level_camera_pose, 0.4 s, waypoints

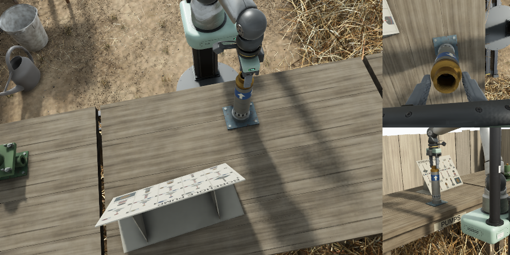R 106 858 609, 0 100 0, -12 0 99, 55. Base. Camera 1124, -7 89 45, 100 8 0
R526714402500600500488500599055 B500500500

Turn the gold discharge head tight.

R526715402500600500419500558054
